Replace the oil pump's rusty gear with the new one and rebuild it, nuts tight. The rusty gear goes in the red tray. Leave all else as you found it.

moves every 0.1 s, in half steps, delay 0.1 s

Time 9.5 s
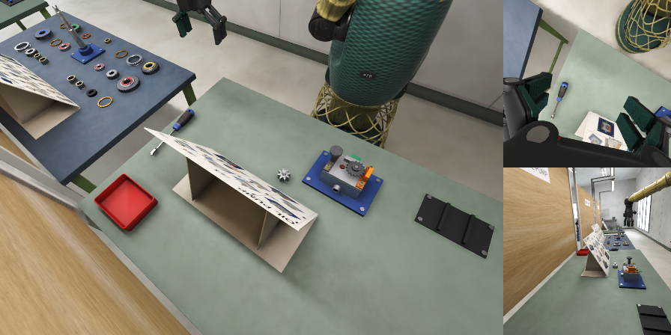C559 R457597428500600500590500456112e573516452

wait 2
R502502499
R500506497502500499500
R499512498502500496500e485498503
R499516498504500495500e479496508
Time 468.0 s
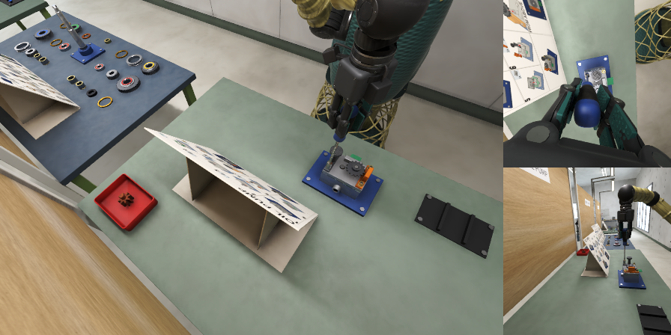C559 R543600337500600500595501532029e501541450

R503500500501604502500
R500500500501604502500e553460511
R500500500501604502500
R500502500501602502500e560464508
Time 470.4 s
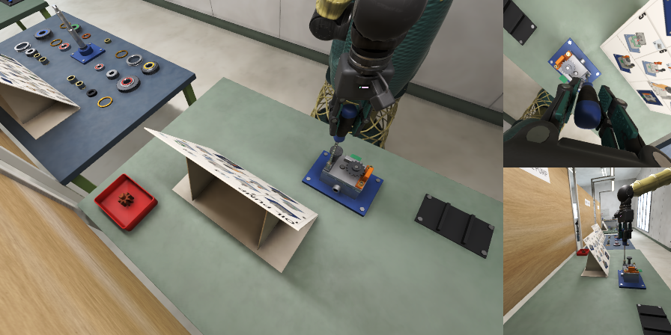C559 R543600337500600500401500512042e571517452

R501498502498492501500
R500500500500456500500
R500500500500418500500e431498513
R498500501500400500500
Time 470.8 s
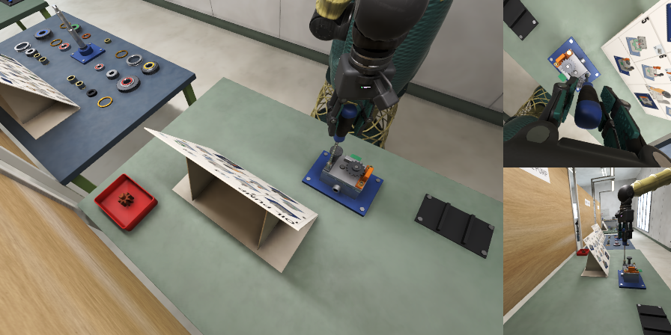C559 R543599337500600500400500498042e568517452

R501498502500396500500e413504513
R503498500500396500500
R500500500502398499500e413514506
R500500500502398499500
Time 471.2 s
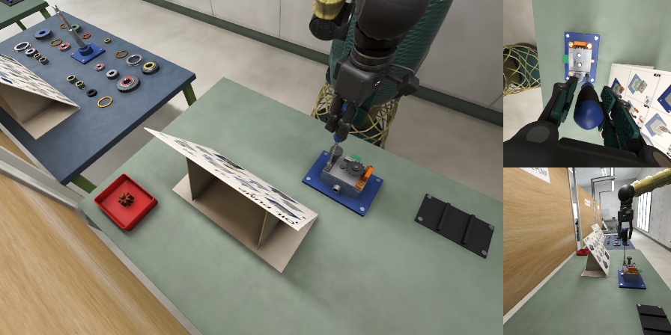C559 R543599337499600500430499429042e550517455

R499498498500398500500e417522501
R502500499500396500500
R500500500502396499500
R500500500502398499500e425532495
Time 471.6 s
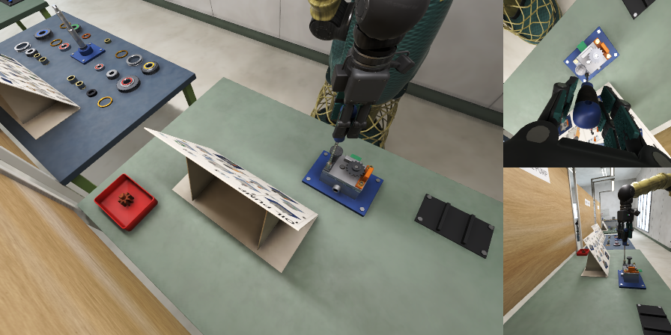C559 R543600337499600500500500400042e533522455

R503500500502398499500
R500500500500398500500e433536492
R502500499500398500500
R500500500502398499500
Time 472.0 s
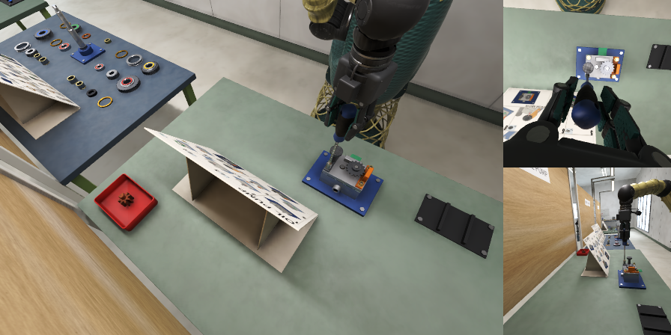C559 R543600337499600500570500429042e517529454

R500500500502396499500e443542487
R500498500500396500500
R500500500500398500500e451542486
R503500500502398499500
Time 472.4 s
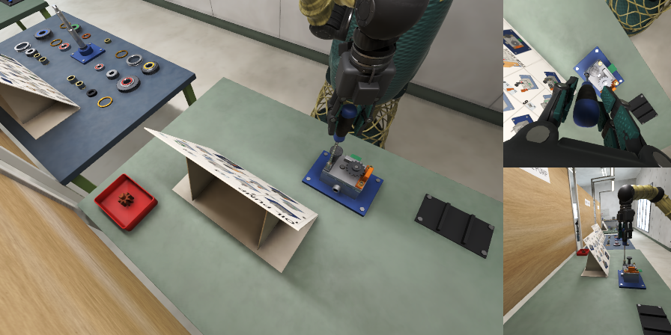C559 R543600337499600500600501499042e506537452

R502502499502398499500e458542483
R502500499500398500500
R501498502500396500500e466540483
R501498502500396500500
